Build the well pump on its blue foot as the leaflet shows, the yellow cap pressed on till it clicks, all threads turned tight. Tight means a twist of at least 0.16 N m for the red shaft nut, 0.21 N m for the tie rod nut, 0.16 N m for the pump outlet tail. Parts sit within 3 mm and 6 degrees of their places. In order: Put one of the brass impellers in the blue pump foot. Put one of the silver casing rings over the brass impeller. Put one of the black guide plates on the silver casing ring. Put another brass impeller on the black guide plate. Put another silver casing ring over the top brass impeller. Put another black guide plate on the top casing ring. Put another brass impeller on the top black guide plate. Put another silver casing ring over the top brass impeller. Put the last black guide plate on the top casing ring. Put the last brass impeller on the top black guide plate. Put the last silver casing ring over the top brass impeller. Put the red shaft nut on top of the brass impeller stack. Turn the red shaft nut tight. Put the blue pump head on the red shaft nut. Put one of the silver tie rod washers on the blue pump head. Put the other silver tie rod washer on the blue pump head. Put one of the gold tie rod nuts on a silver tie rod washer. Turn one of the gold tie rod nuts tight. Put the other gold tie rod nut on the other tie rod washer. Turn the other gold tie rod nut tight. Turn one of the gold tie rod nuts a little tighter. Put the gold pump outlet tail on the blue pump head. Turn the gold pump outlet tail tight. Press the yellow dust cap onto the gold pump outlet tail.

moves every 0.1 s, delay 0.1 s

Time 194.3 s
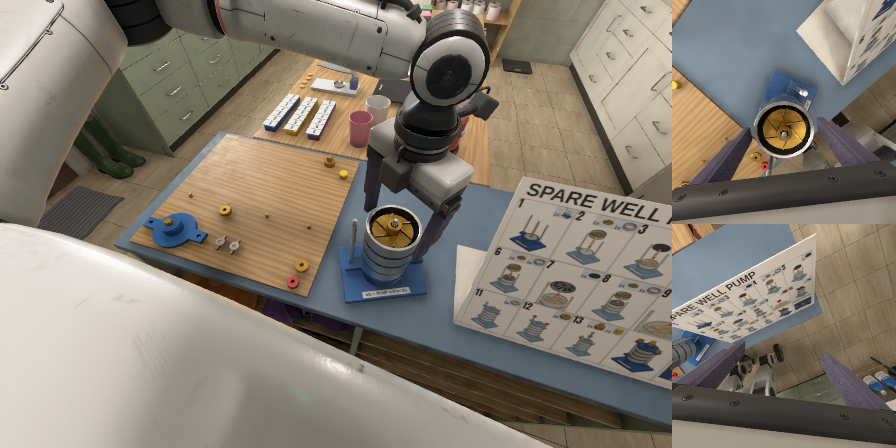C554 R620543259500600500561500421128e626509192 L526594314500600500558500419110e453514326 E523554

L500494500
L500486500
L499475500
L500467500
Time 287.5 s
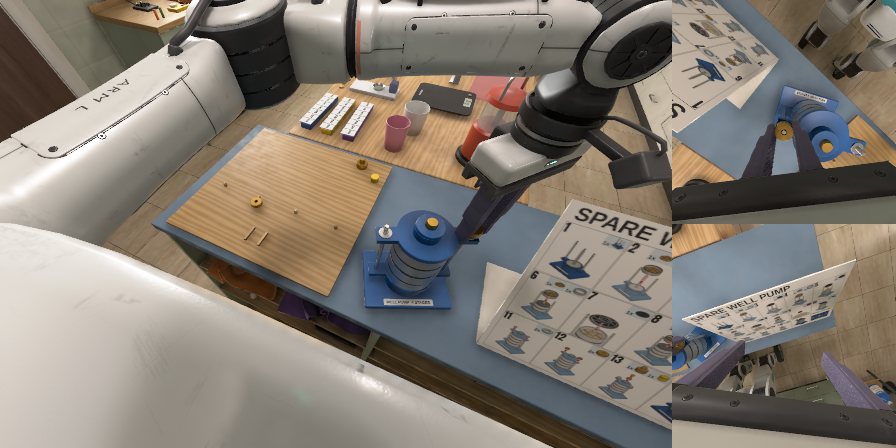C554 R620543259500600500561500421128e626509192 L555587308500600500405500470027e481526319 E523554

L500500501500553500500
L500500501500553500500
L500500501500553500500
L500500501500554500500
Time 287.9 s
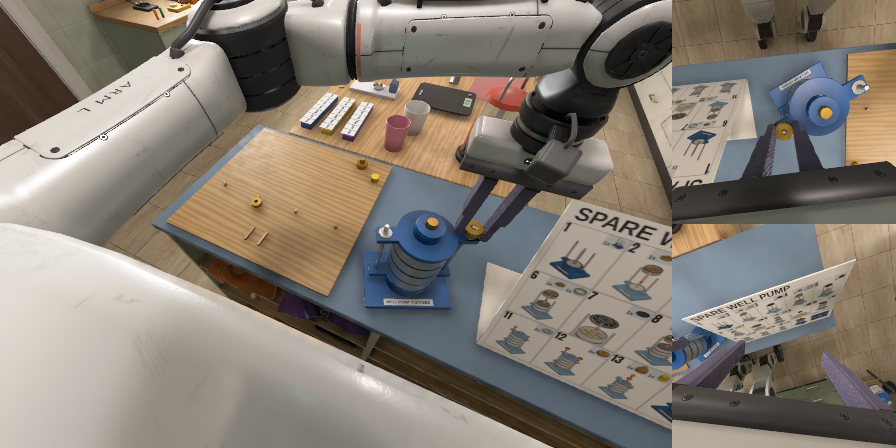C554 R620543259500600500561500421128e626509192 L555587308500600500413500549027e481527319 E523554

L500500501500554500500e500501500
L500500501500553500500
L500500501500550500511
L500500501500532500500e500498500
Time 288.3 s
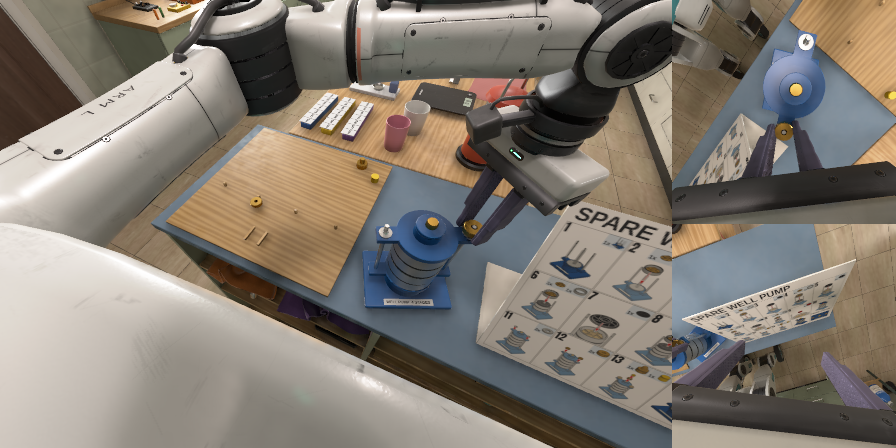C554 R620543259500600500561500421128e626509192 L555587308500600500474500597027e481528319 E523554

L500500501500512500500
hold
hold
hold
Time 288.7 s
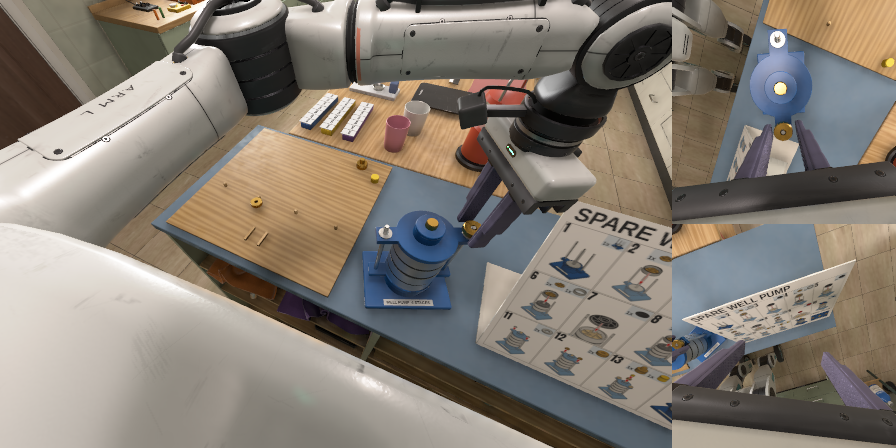C554 R620543259500600500561500421128e626510192 L555587308500600500494500600038e481528319 E523554

hold
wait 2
L500500500500478500500
L500500500500457500500
L500501500500450500500
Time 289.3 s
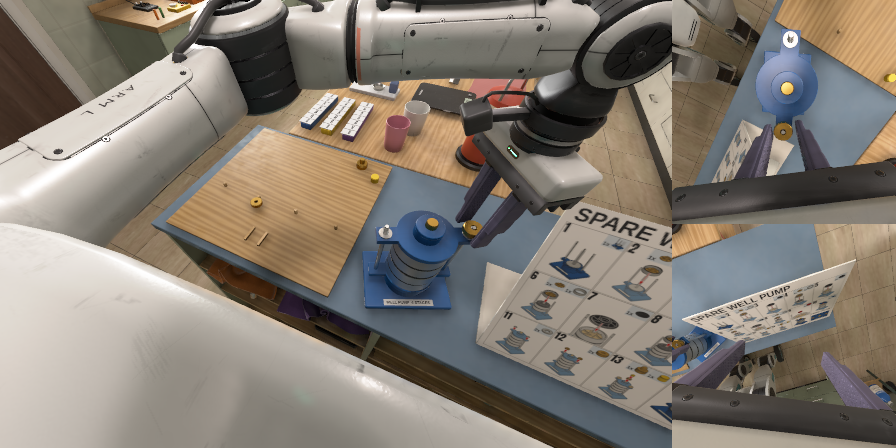C554 R620543259500600500561500421128e626510192 L555587308500600500471500596038e481528319 E523554

L500501500500449500500e499497500
L500500500500448500500
L500499500500448500500
L500499500500449500500e499496500
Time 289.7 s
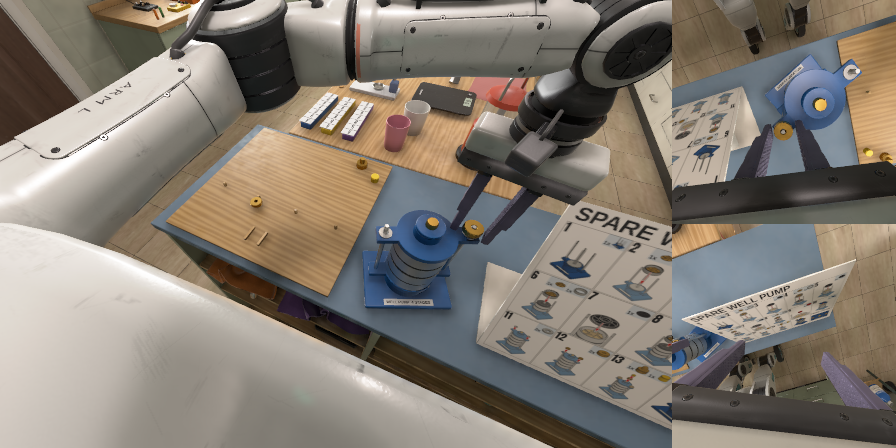C554 R620543259500600500561500421128e626509192 L555587308500600500412500548038e481527319 E523554

L500500500500449500500
L500500500500449500500
L500501500500449500500
L500500500500448500500e502495499
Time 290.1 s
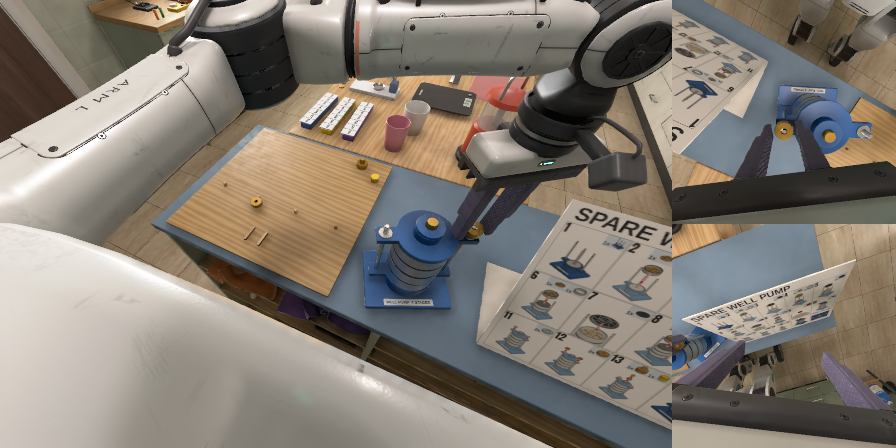C554 R620543259500600500561500421128e626509192 L555587308500600500404500473038e481526319 E523554

L500500500500448500500
L500500499500449500500
L500500500500449500500
L500500500500449500500e502496499
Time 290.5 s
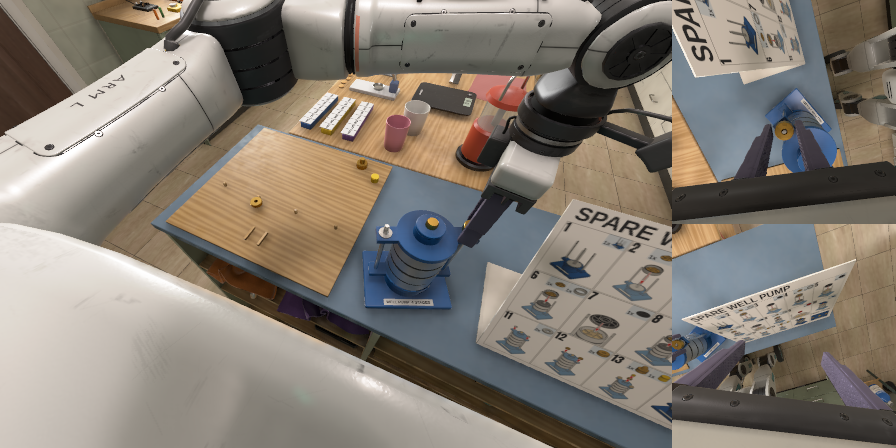C554 R620543259500600500561500421128e626509192 L555587308500600500451500413038e481525319 E523554

L500500500500449500500
L500500500500449500500
L500500500499448500500e501495499
L500500500499448500500
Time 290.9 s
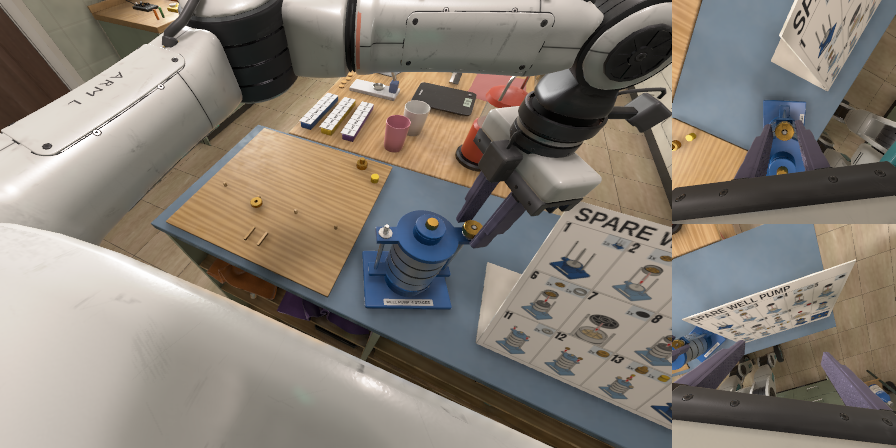C554 R620543259500600500561500421128e626509192 L555587308500600500526500403038e481524319 E523554

L500500500500449500500
L500500500500449500500
L500500500500449500500
L500500500500449500500e500494499
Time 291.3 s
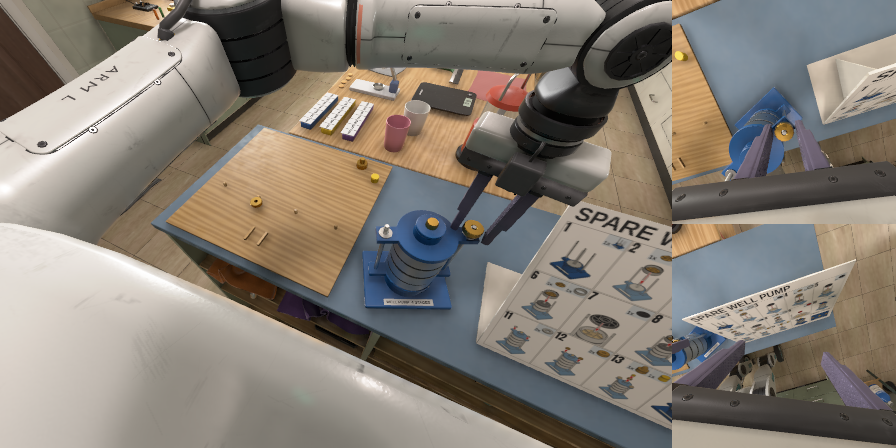C554 R620543259500600500561500421128e626509192 L555587308500600500586500449038e481522319 E523554

L500500500500449500500
L500499500500448500500
L500500500500448500500e499494499
L500500500500449500500
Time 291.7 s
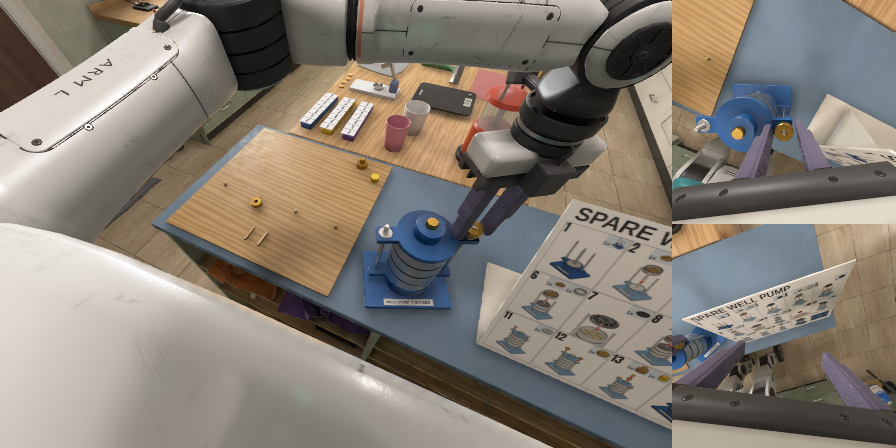C554 R620543259500600500561500421128e626509192 L555587308500600500597500525038e481521318 E523554

L500500500500453500482
L500500500500471500500
L500500500500494500500
L500500500500522500500
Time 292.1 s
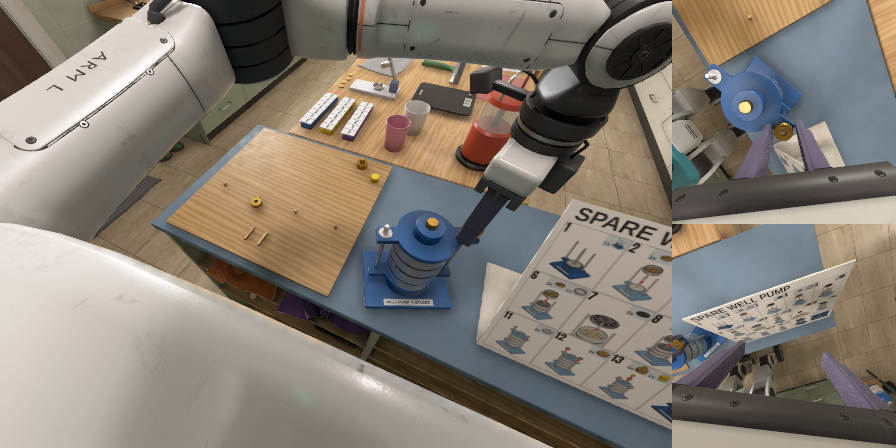C554 R620543259500600500561500421128e626509192 L555587308500600500570500571038e481519318 E523554

L500500500500544500500e499503501
L500500500500554499500
L500500500500555500500
L500500500500555500500e501502500
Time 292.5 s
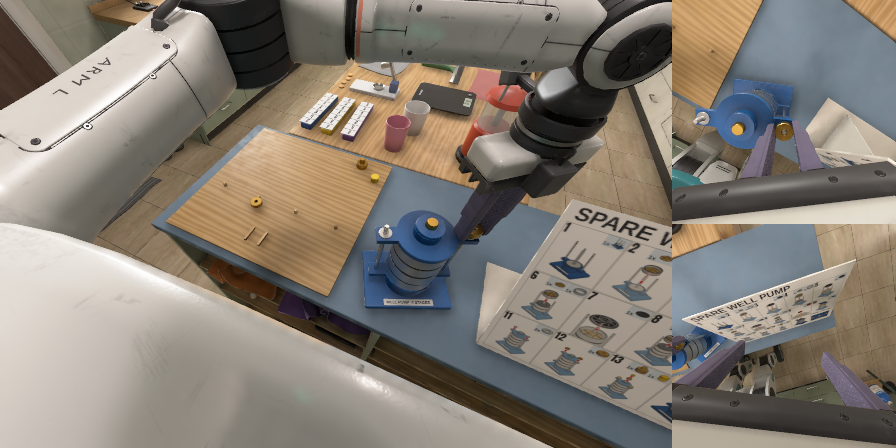C554 R620543259500600500561500421128e626509192 L555587308500600500599500514028e480520318 E523554

L500500500500555500500
L500500500500555500500
L500500500500556500500
L500500500500556500500e501502500
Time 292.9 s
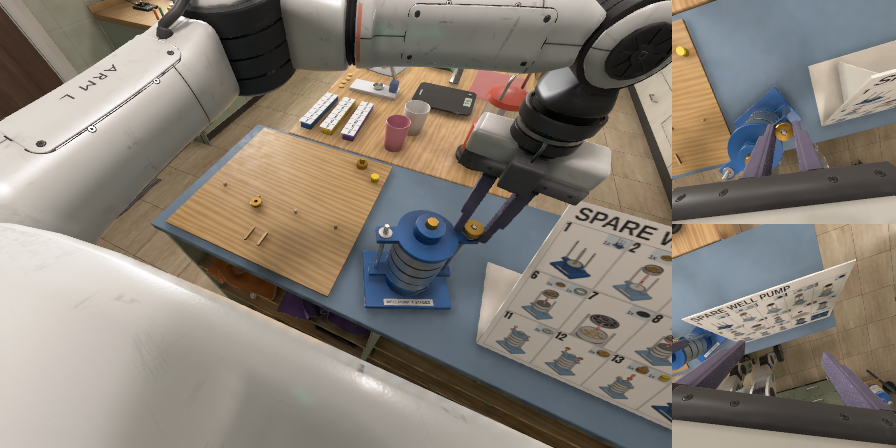C554 R620543259500600500561500421128e626509192 L555587308500600500577500436028e481522319 E523554

L500500500500555500500
L500500501500555500500
L500500501500555500500
L500500501500555500500e501501500
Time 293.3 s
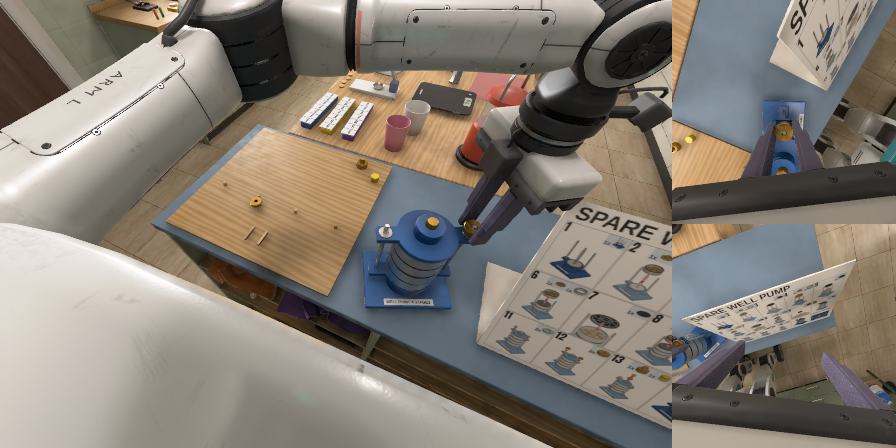C554 R620543259500600500561500421128e626509192 L555587308500600500504500400028e481524319 E523554

L500500501500555500500
L500500501500555500500
L500500501500555500500
L500500501500555500500e500500500
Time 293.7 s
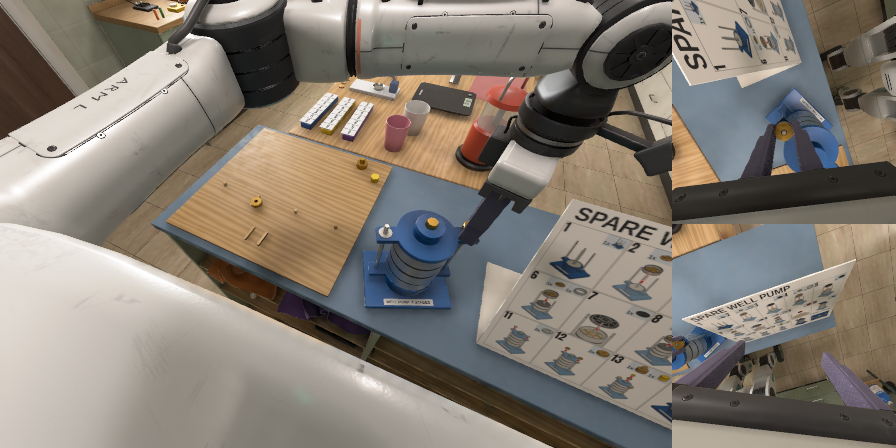C554 R620543259500600500561500421128e626509192 L555587308500600500429500430028e481526319 E523554

L500500501500555500500
L500500501501555500500
L500500501501555500500
L500500501500555500500e500501500
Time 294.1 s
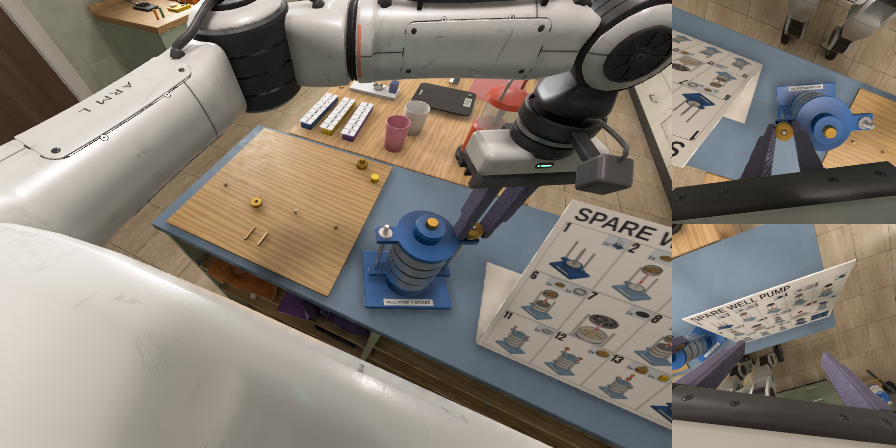C554 R620543259500600500561500421128e626510192 L555588308500600500400500506028e481527319 E523554

L500500501500555500490
L500500501500555500500
L500500501500555500500e500501500
L500500501500555500500
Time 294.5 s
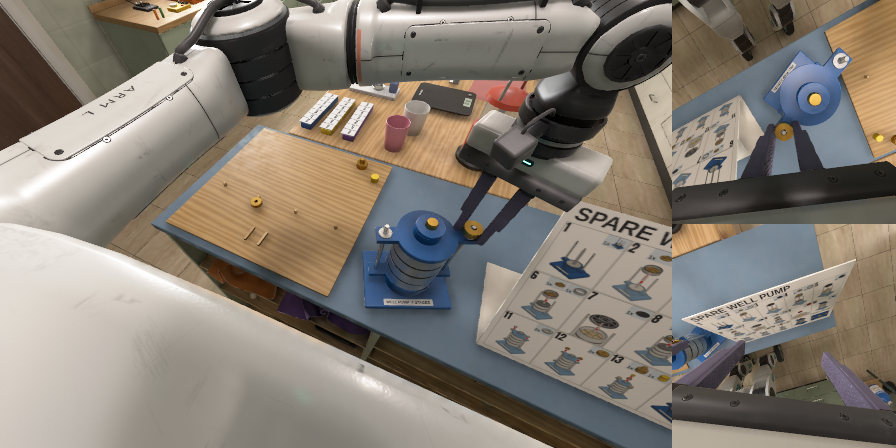C554 R620543259500600500561500421128e626509192 L555588308500600500437500578028e481528319 E523554

L500500501500552500511
L501500501500533500500
L501500501500512500500e498497500
hold
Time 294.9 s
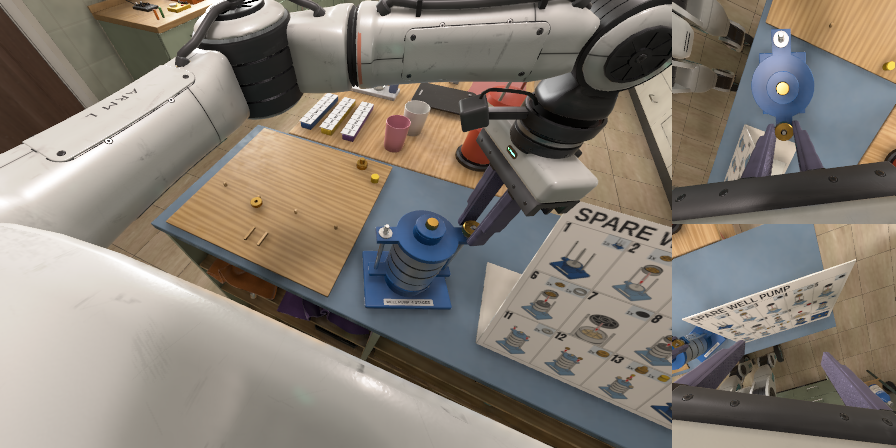C554 R620543259500600500561500421128e626509192 L555588308500600500493500600028e481529319 E523554

L500501500500500500500
hold
hold
hold
hold
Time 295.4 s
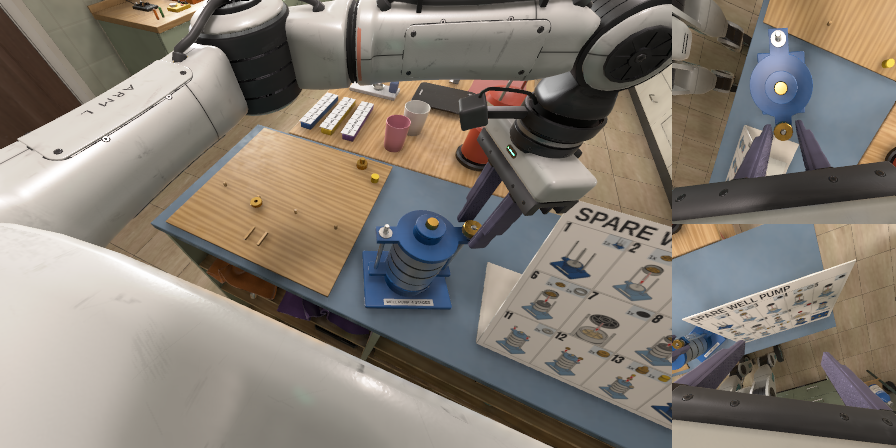C554 R620543259500600500561500421128e626509192 L555588308500600500493500600039e481528319 E523554

L500500500500478500500
L500499500500455500500
L500500500500447500500e499498500
L500500500500446500500
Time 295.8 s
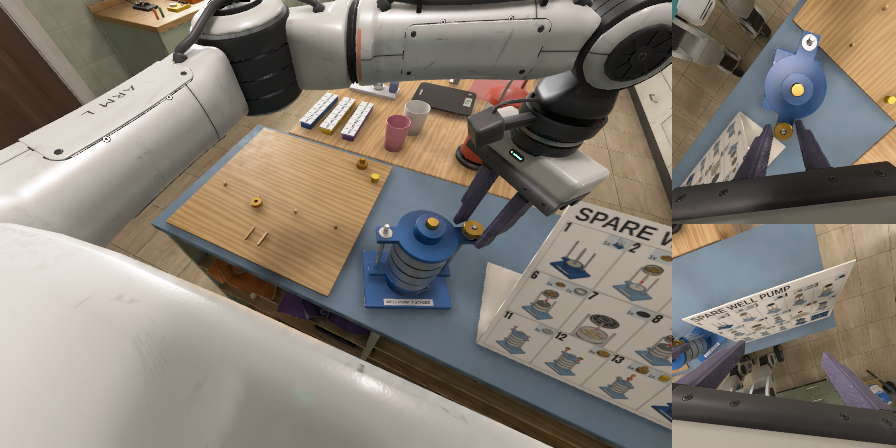C554 R620543259500600500561500421128e626509192 L555587308500600500452500588039e481528319 E523554

L500500500500446500500
L500500500500447500500e499497500
L500500500500447500500
L500499500500446500500
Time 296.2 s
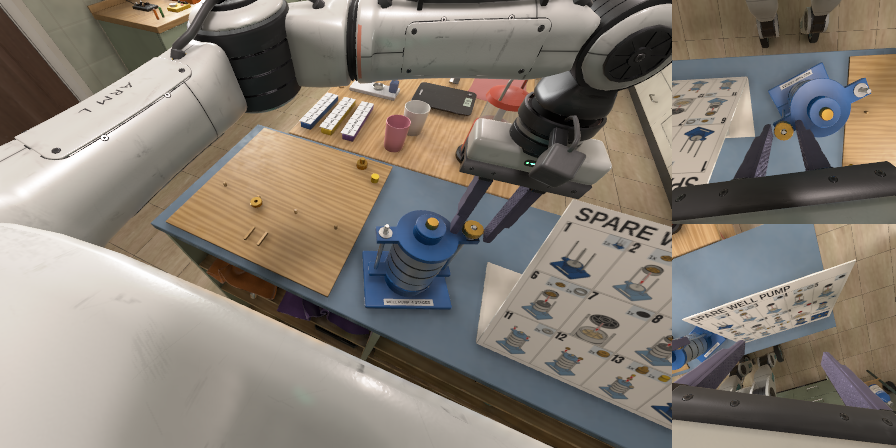C554 R620543259500600500561500421128e626509192 L555588308500600500403500526039e481527319 E523554

L500500500500446500500
L500500500500446500500e499496500
L500500500500447500500
L500500500500447500500
